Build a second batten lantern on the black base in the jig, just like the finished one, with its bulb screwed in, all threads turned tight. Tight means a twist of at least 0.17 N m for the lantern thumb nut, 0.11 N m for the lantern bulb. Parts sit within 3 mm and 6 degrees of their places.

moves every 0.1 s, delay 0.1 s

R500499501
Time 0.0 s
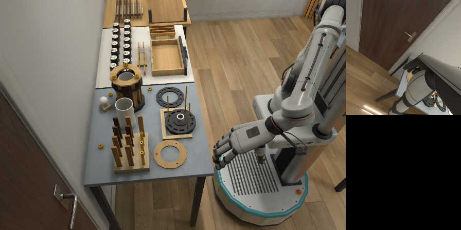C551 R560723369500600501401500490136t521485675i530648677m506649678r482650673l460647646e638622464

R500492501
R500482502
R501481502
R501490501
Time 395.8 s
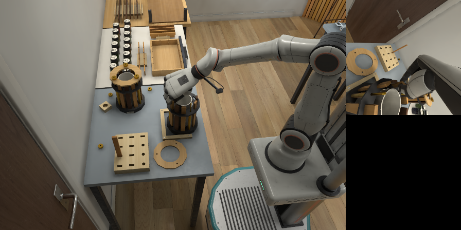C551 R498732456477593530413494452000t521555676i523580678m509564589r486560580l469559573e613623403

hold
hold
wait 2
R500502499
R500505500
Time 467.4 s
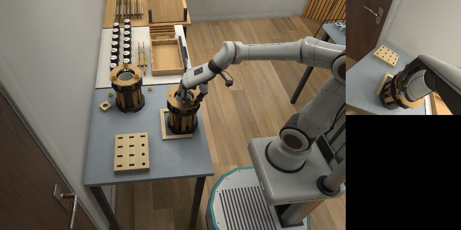C551 R520727451499600501400499500013t521548676i533582677m508583677r486557587l470557578e626623393

R500499500500502500500r500501496l500501497
R500499500499508500500r500501496l500501497
R500500500500514500500
R500500500500517500500t503532488i497486495m500484492r500501497l500501497
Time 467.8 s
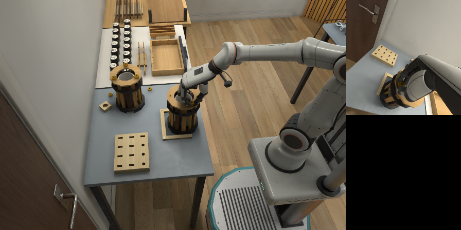C551 R520727451499600500400499508012t522548676i534582677m508582678r486558582l470558574e626623392

R500499499500518500500t502525491i497489496m500487494r499502498
R500500500500518500500t502524492i498490496m500488494l500501498
R500500500501516500500t503526491i497489496m499486494r499502499
R500499500501510500500t504525491i498489496r500502499
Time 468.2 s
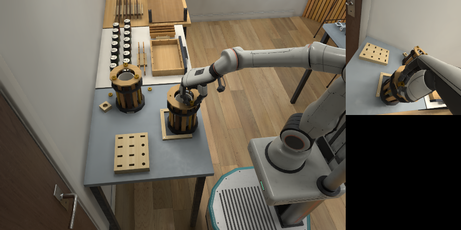C551 R520727451499600500405499531013t520548676i534582677m509583678r486559580l469559572e631624389

Rt504525492i498490497m499486494
Rt505526491i498489496m499485493
Rt506530489i497487495m499483492
R501500500500502500500t506535486i496485494m498481490
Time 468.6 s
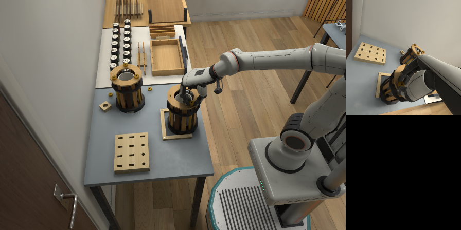C551 R520727451499600501408498539013t520548676i534582677m509583678r486561579l469560572e633624389

R501500500500507500500
R501500500500513499500t506535486
R500499500500516499500
R500499500500517500500t506531488i497486495m500483492
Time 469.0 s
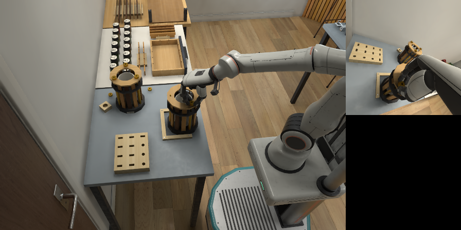C551 R520727451499600501413499550012t520549676i533582677m508583677r486561579l469560572e634624389

R501500500500518500500t505524492i498490496m500486494
R501500500500519500500
R500500500500520499500t505527490i498488495m500485493
R500500500500520499500t506531488i497486494m500482491
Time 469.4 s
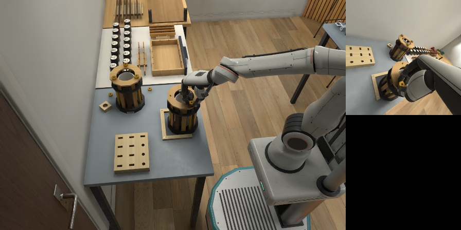C551 R520727450499600501430499571013t520548676i534582677m508584678r486561579l469560572e635624390

R500499501501520500500t507535486i497485494m499480490
R501499501501519500500t508535486
R501499501500516499500t509535486
R501499501500510499500
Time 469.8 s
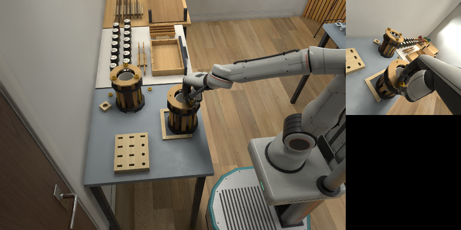C551 R519727450499600502450498586013t518548676i534581677m508584678r486561579l469560572e633624393

hold
R501499501
hold
Rt506522493i498492497m500487494
Rt501504499i500499499m500498499
Rt500499500i500501500m500501500
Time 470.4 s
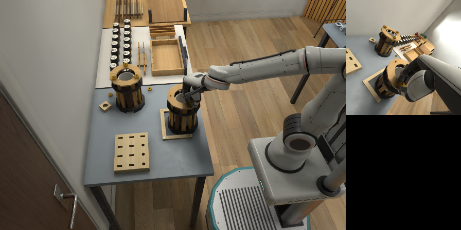C551 R519727450500600502457498590013t518548676i534581677m508585678r486561579l469560572e630623394

Rt500499500i500502500m499501500
Rt501499500i500502500m500502500
Rt501498500i500502500m500502500
Rt501496500i500505501m500504500r500498503l501498503
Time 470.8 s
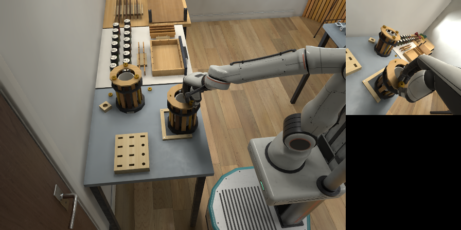C551 R519727450500600502457498590019t518545676i534584677m508586678r486561579l469560572e630623394

Rt502496500i499506501m500503500r500499505l500498504
Rt502498500r500495507l501497508
Rt502500500r500498508l500499506
R500500500499497500500r500500506l501499503
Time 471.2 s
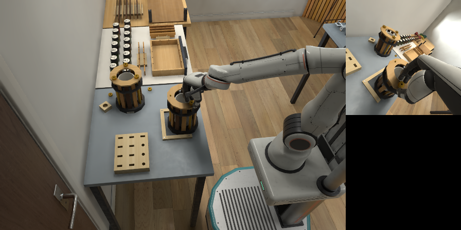C551 R519727451500600502457498590027t520541676i534590678m508590678r486559584l469557576e630623394

R500499501498490500500r500501505l500500502
R500498501499483499500m501501499r500500503l501500502
R500499501500481500500r500500503
R501500500499481500500r500500502l501500502
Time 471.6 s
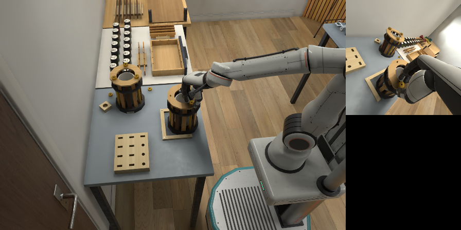C551 R519727451500600500449500586027t521542676i534590678m508590678r486558591l469556580e632624393

R501499500499482500500l500500502
R500499500500482501500
R500499500500482501500l500499502
R501499500500482501500
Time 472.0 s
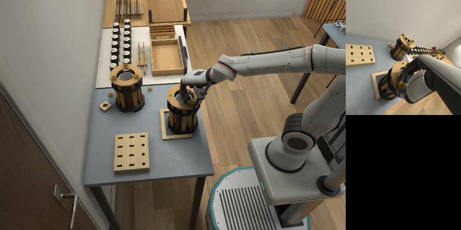C551 R519727451501600500424501565027t521542676i534590678m509591677r486558593l469556583e634624391

R501499500500483501500l501499501
R501500501500483501500
R500500500499483500500
R500500500499483500500
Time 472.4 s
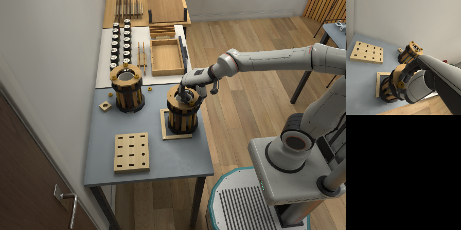C551 R520727451501600501410500543027t521542676i534590678m509591677r486557593l470555584e633624389

R501500500499482501500
R502500500500482502500
R501500500500489502500
R501500499499496501500
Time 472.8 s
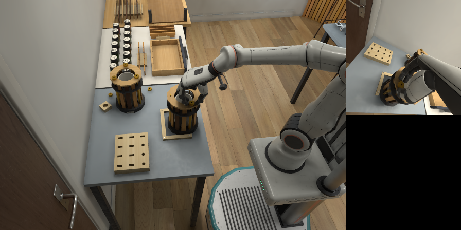C551 R520727451500600501402500517027t521542676i534590678m509591677r486557593l470555584e629623390

hold
R500500500
hold
hold
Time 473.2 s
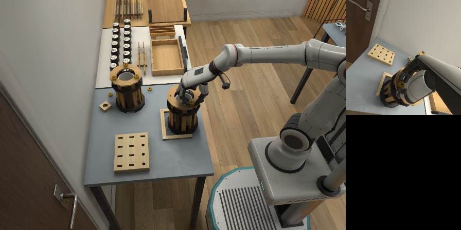C551 R520727451499600501401499514027t521542676i534590678m509591677r486557593l470555584e629623391

hold
R501500500500501500500
Rt500502500i500498500m500498500
R501500500t500504500i500495500m500496500
hold
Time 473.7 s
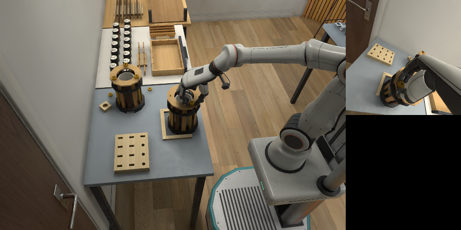C551 R520727451499600500401499515026t521543676i534590678m509590677r486557593l470555584e629623391

Rt500504500i500495500m500496500
Rt500503500i500495500m500496500
Rt500499501i500500499m500496501
Rt500498500i500501499m500496500
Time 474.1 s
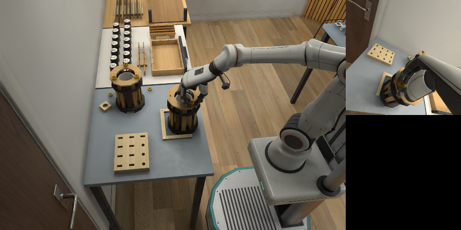C551 R520727451499600500401499515018t521546677i534585679m509586678r486557593l470555584e629623390

Rt502513497i499492498m499495498r500500499l500500499
Rt503527491i498485496m499490494r500500496l501500496
Rt503524492i498487496
Rt503523492i497488496m500490495r500500496l501501496
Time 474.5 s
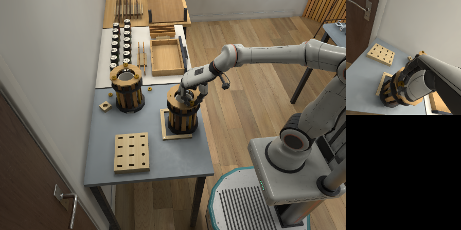C551 R520727451499600500401499515015t521548676i534583678m509584677r486557592l470555583e629623391

Rt504526491i497487496m500488495r500500496l501501496
Rt504530489i497485495m499487494r499500496
Rt505533487i496482493m499485493r499501496l500501497
Rt505535486r500501496l500501497
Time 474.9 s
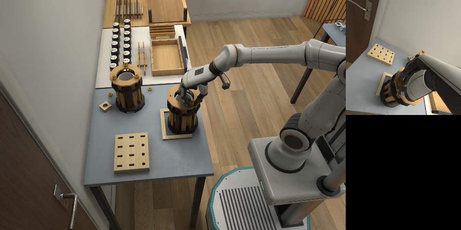C551 R520727451499600500401499514013t520549676i534582678m509584677r486557586l470556578e629623390

R500500500500502500500m499484493r500501496l500501497
R500500500500508500500r500501496l500501497
R500500501500515500500
R501500501500518500500
